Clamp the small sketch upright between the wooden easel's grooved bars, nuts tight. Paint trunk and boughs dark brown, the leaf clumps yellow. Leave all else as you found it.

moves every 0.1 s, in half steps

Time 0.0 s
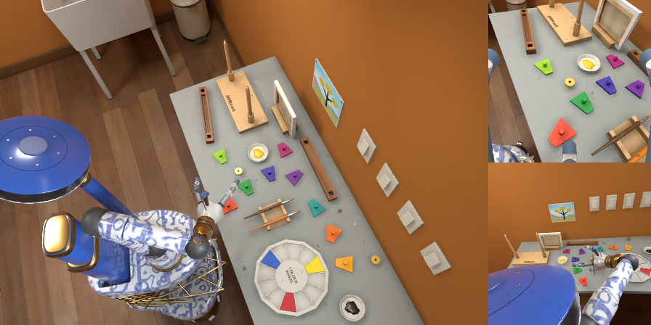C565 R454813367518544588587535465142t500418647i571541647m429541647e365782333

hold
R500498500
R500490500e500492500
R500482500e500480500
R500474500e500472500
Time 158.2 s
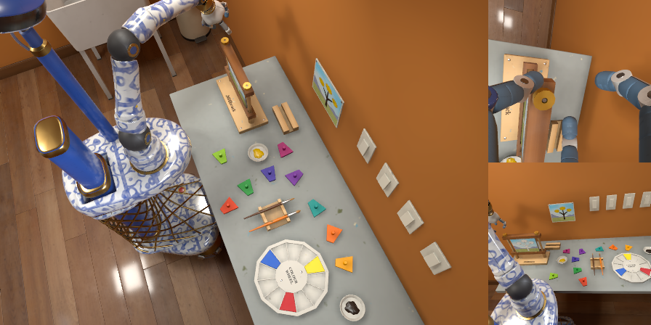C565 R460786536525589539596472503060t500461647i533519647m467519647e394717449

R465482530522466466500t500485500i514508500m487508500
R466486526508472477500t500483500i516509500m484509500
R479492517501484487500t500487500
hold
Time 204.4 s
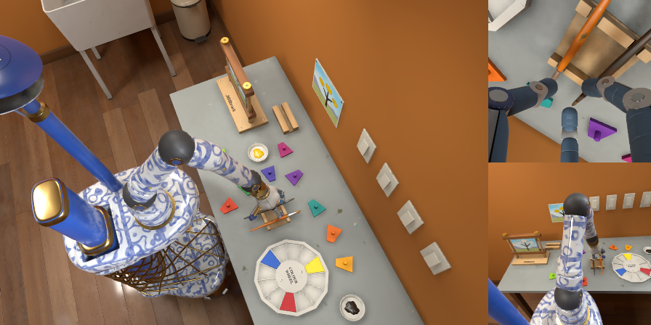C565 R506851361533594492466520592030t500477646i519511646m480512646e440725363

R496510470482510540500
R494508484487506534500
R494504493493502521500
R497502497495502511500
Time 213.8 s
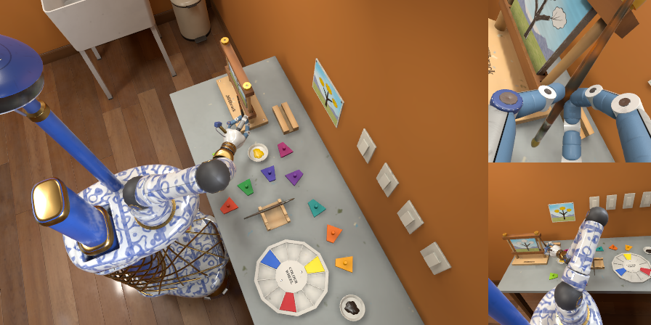C565 R475828451536518592592478468004t500486645i505506642m495506642e461747352

R426496587480492456500e495490618
R424496586481492450500e485490627
R426494581479494444500e474494622
R431492570478494442500
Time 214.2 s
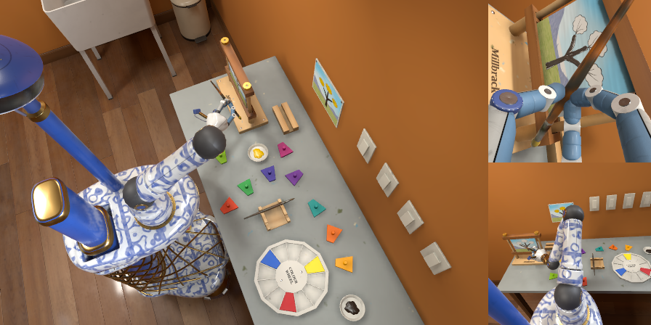C565 R459827469538517591578441479004t500486645i505506642m495506642e458745378

R440490554477494439500
R452490542478496437500
R466492531479494440500
R476492524478494442500
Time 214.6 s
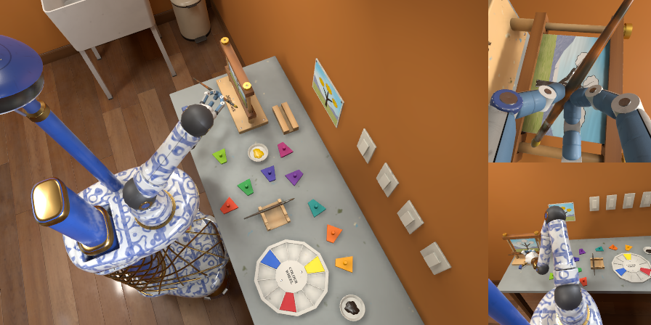C565 R449825478541514590543410494004t500486645i505506642m495506642e449743396

R484492521477494439500
R487494518476492437500
R492496514479494449500
R495496511485496465500
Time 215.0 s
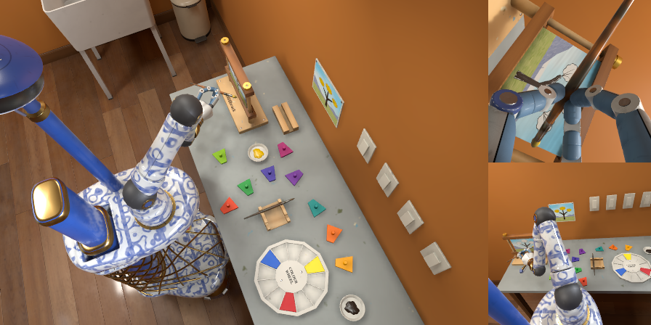C565 R447824482542511590503401510004t500486645i505506642m495506642e440741404

R498496505492498479500
R499498502496500489500
hold
hold
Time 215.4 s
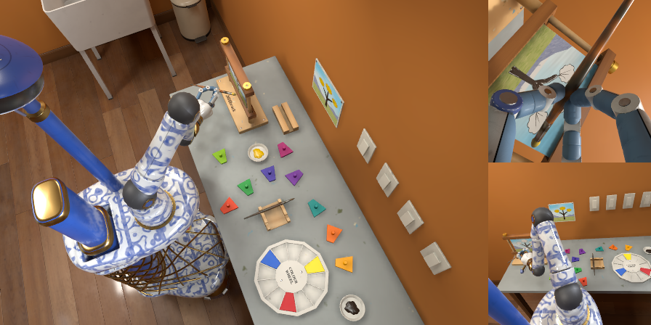C565 R447824482542510590495401513004t500486645i505506642m495506642e438741406

R508502517
R513504534
R516504538
R516502533
